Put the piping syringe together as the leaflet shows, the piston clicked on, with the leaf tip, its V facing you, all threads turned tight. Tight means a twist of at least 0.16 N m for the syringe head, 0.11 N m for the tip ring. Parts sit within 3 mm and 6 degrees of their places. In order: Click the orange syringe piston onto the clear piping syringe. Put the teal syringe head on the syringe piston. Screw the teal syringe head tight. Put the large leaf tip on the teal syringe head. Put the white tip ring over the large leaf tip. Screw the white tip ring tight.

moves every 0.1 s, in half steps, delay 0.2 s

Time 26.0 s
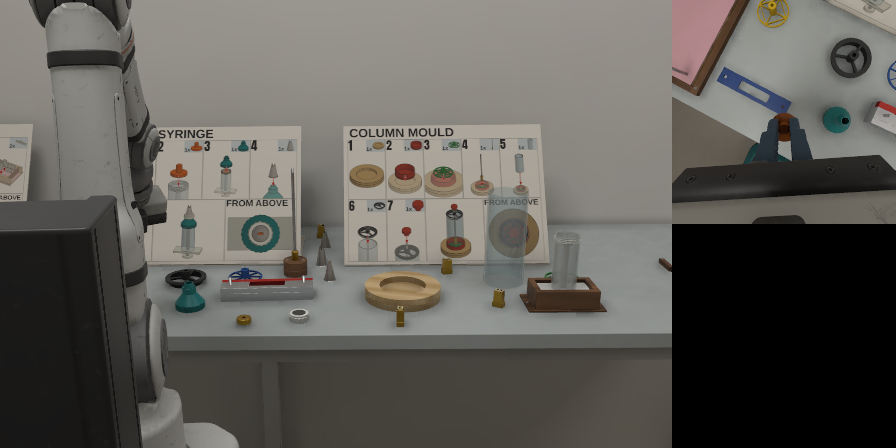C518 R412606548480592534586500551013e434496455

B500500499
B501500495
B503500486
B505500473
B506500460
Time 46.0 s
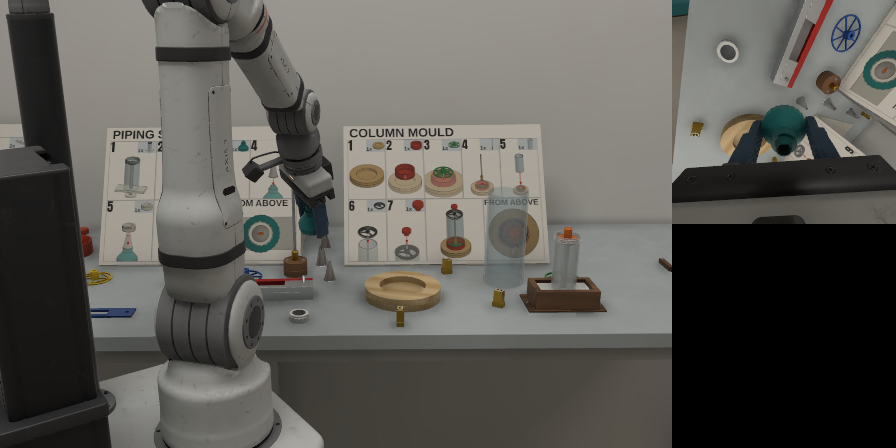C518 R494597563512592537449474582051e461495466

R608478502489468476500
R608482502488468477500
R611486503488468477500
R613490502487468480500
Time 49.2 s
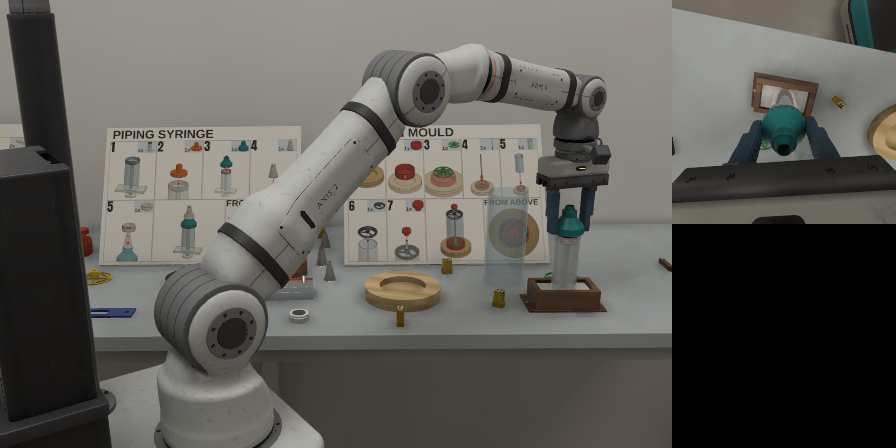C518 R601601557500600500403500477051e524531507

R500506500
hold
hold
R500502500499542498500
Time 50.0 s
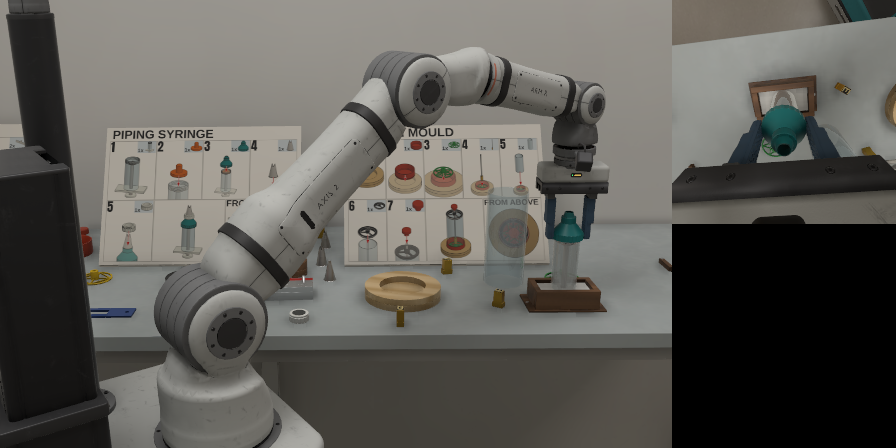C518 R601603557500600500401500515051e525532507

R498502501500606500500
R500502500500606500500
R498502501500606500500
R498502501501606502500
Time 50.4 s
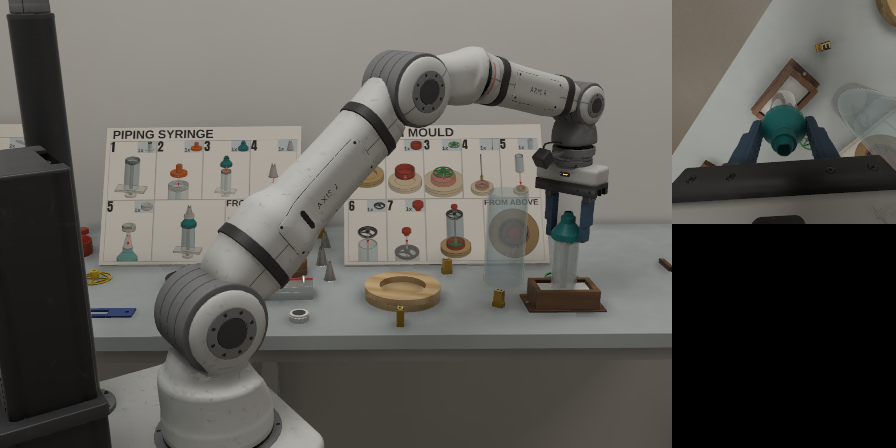C518 R601603557500600500439500579051e524531507

R498502501503606501500
R498502501502606499500
R498502501500604500500
R499502503501604502500
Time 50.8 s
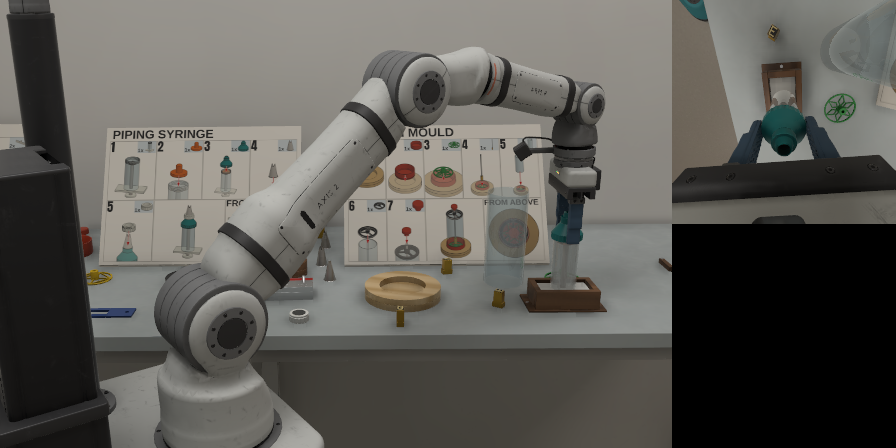C518 R601603557500600500511500599051e524531507

R500502500501606502500
R500502500502606499500
R498502501502606499500
R500502500502606499500
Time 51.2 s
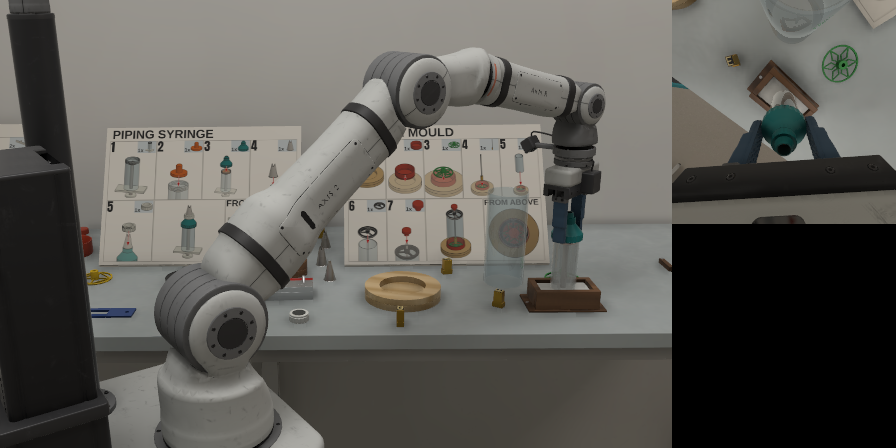C518 R601603557500600500576500565051e525532507

R501502502500606500500
R501502502500606500500
R501502502502606499500
R500502500502606499500
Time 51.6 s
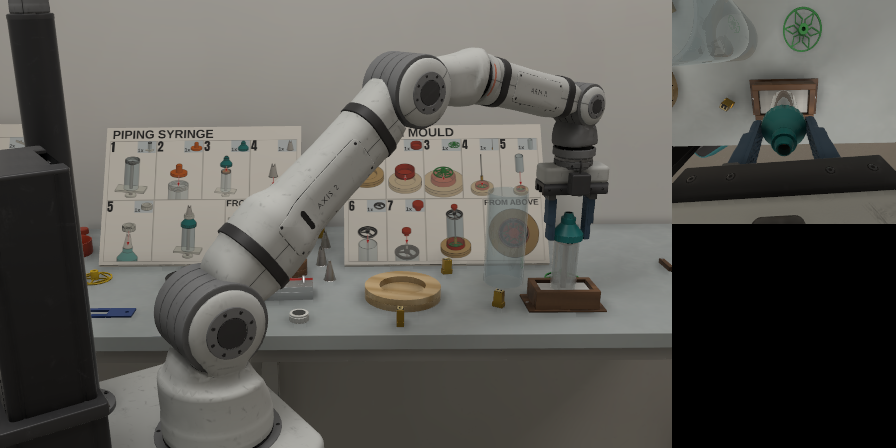C518 R601603557500600499600500494051e525532507

R500502500502598499500
R500502500500562500500
R501502502500524500500
hold
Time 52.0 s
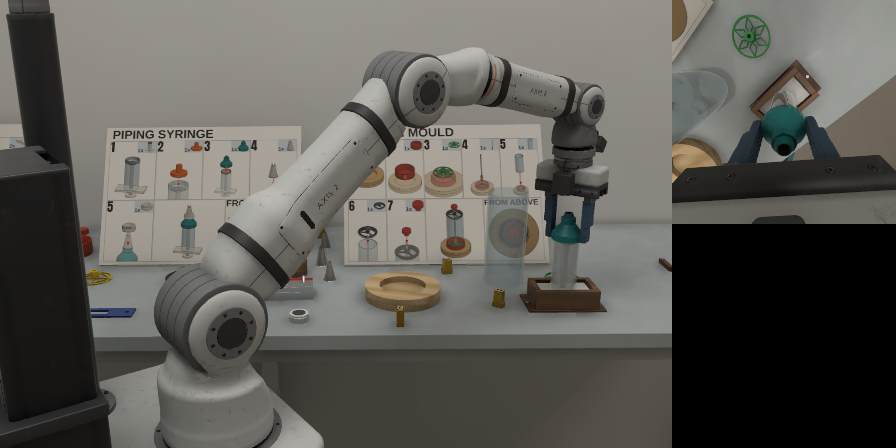C518 R601603557500600500572500430051e524532507

hold
R500502500500500500510
hold
hold
hold
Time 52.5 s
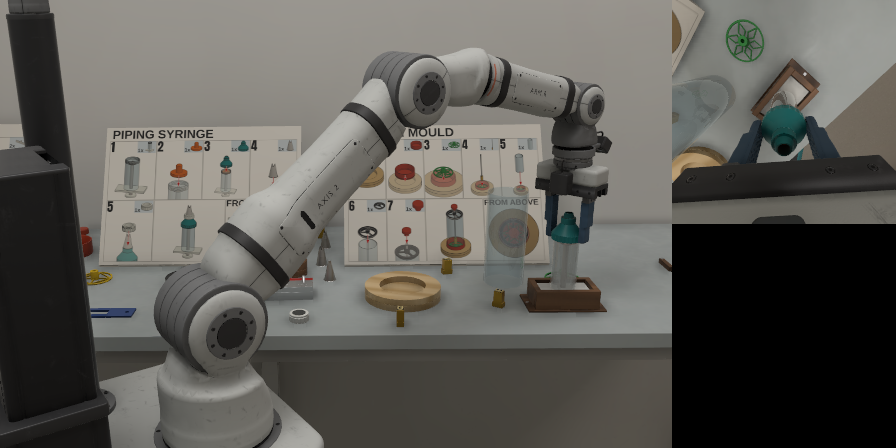C518 R601603557500600499568500427051e525532507

R500498500502492499500
R500498500500454500500
R500498500500410500500
R500500500500388500500
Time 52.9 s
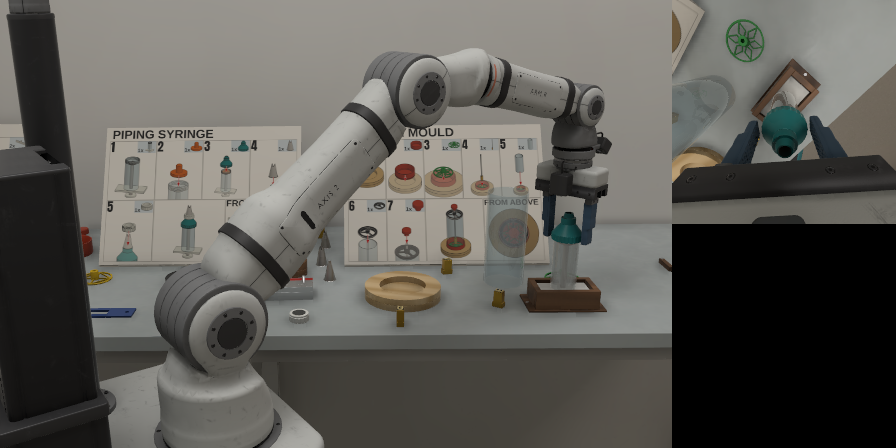C518 R601604557500600500570500428061e524532507

R499500498500384500500
R499500498498384501500
R500498500498384501500
R500498500500386500500
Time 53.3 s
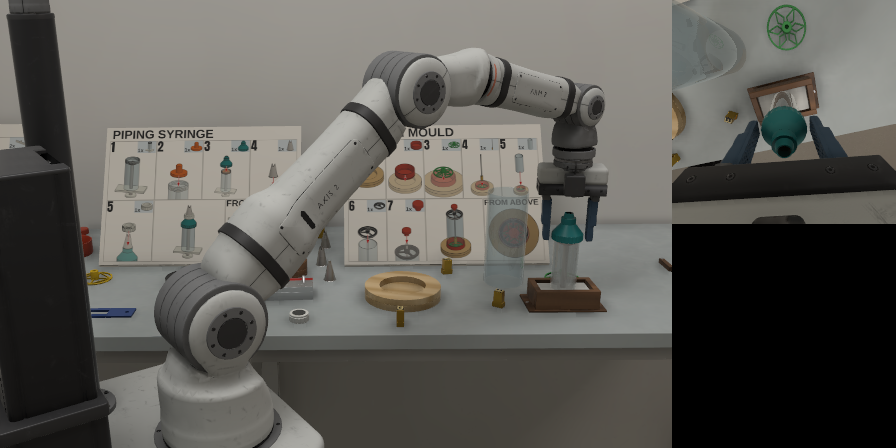C518 R601604557500600500600500492061e524532507

R500498500500386500500
R500500500500384500500
R500500500500384500500
R500500500500384500500
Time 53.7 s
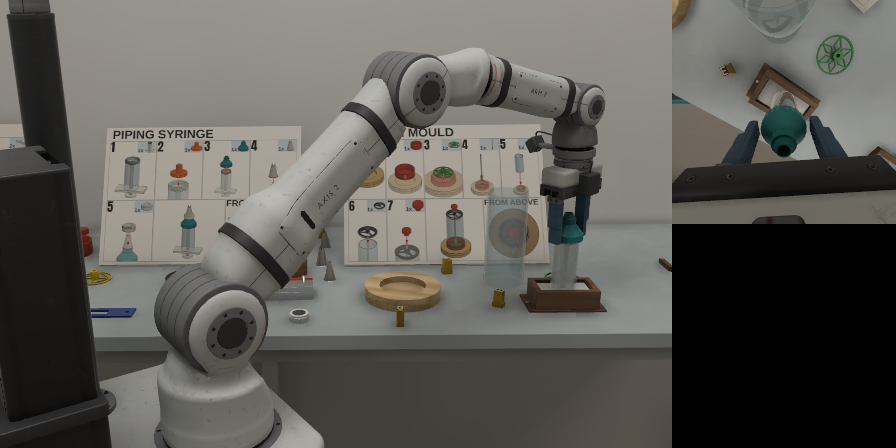C518 R601603557500600500573500568061e525532507

R499498498500384500500
R500500500498384501500
R500500500499384498500
R498500501499384498500
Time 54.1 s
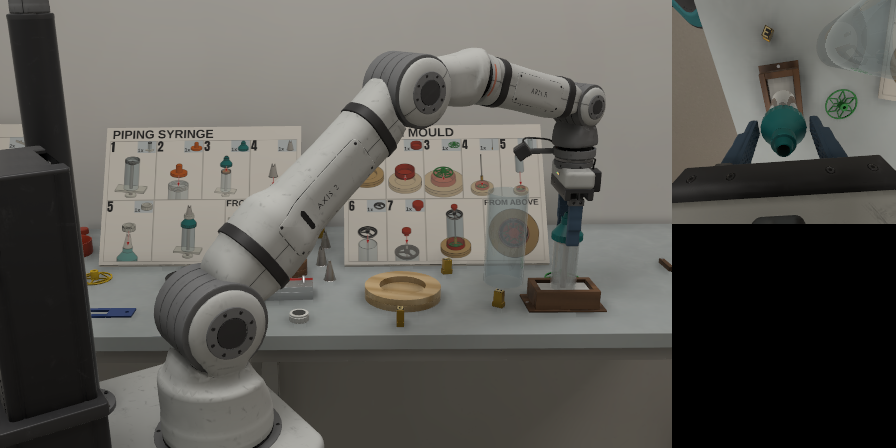C518 R601604557500600500498500600061e525532507

R497498499500384500500
R500498500498386501500
R502500499498386501500
R500500500500384500500
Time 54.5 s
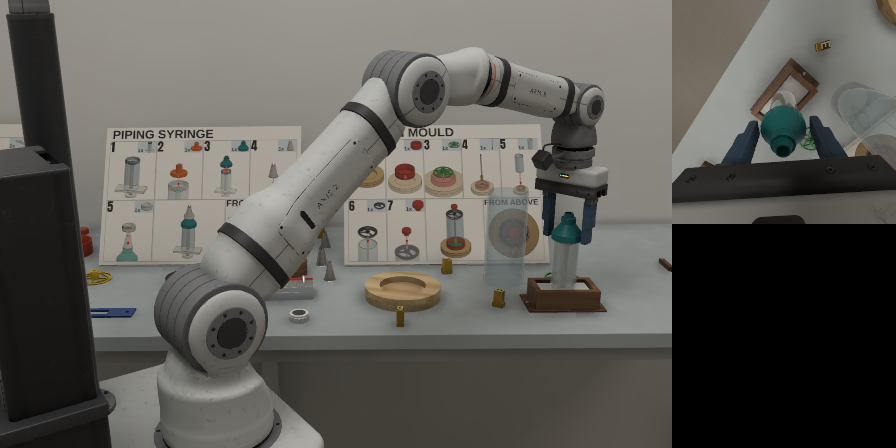C518 R601603557500600500424500565061e524531507

R499500498500384500500
R499498498499384498500
R498498501499384498500
R498498501500384500500
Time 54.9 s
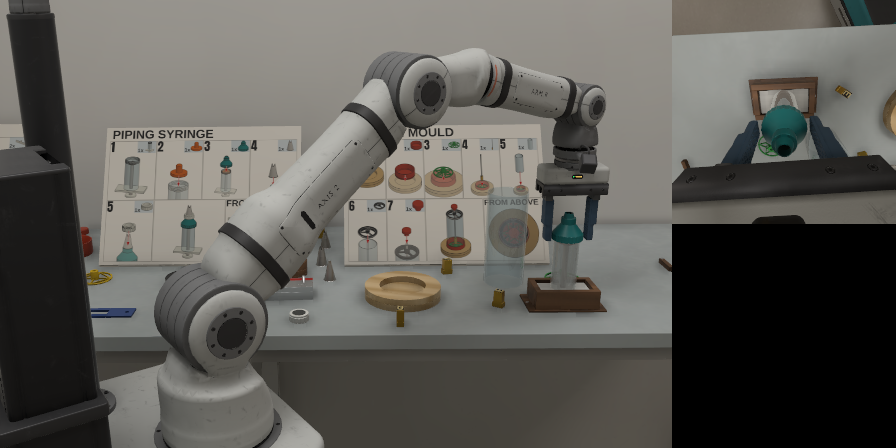C518 R601604557500600500401500488061e525532507

R500500500500384500500
R502500499500384500500
R500500500500386500500
R500500500500386500500
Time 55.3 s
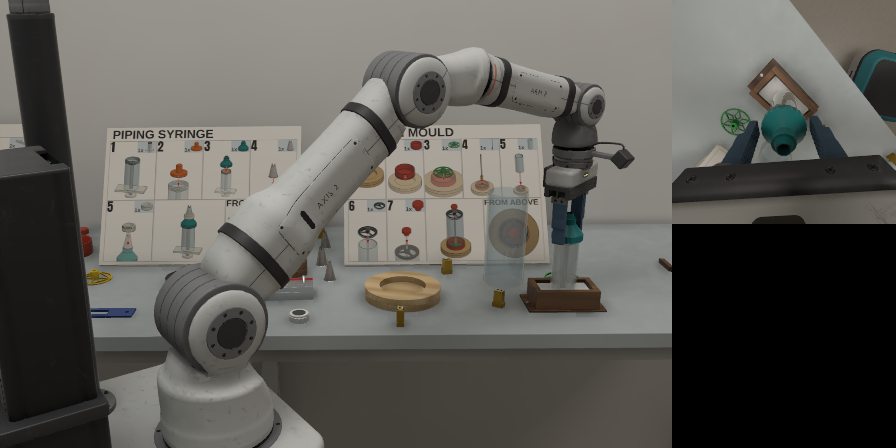C518 R601603557500600500442500418061e524532507

R500500500499392498500
R499498498499430498500
R497498499500472500500
hold
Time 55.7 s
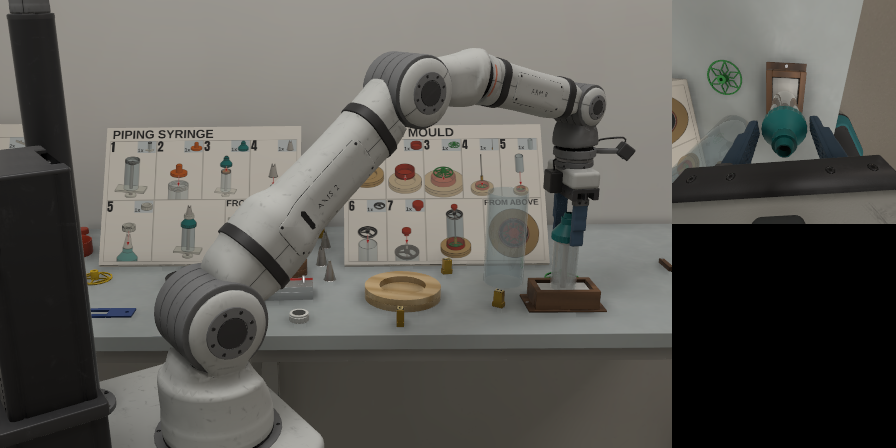C518 R601604557500600500519500402061e525532507

R500500500500500500486
hold
hold
hold
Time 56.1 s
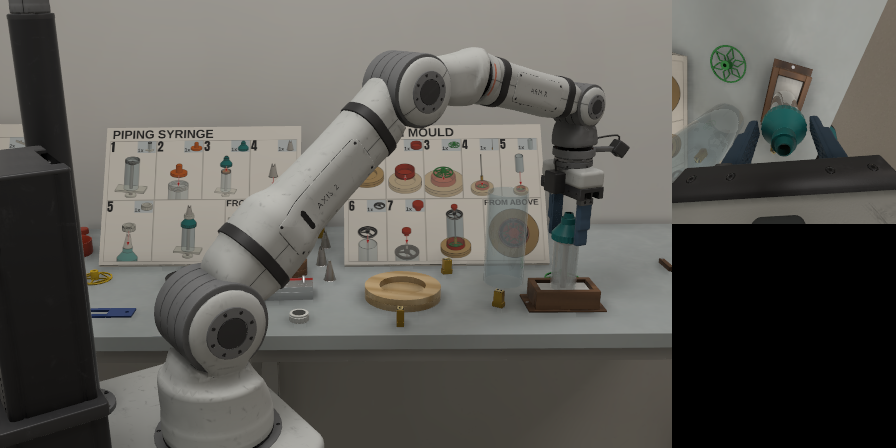C518 R601603557500600500532500405060e524531507

R500500500500508500500
R500500500500548500500
R500500500500590500500
R500500500500610500500
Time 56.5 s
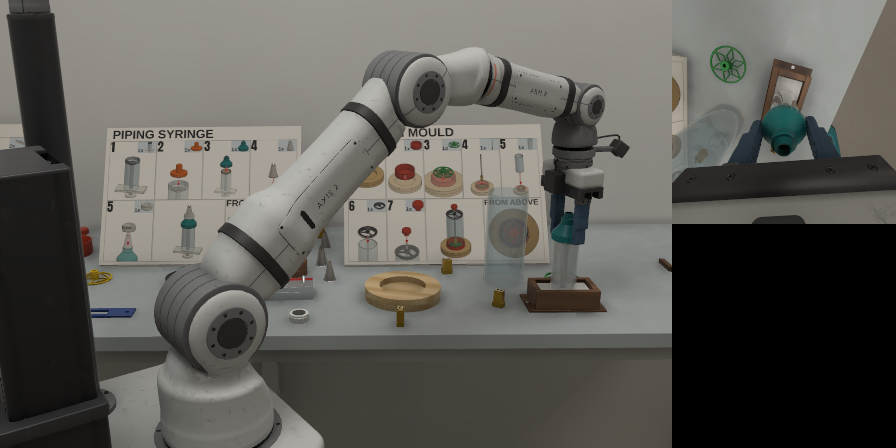C518 R601603557500600500530500405051e524531507

R500500500500614500500
R500500500502616499500
R500500500502616499500
R500500500503616501500
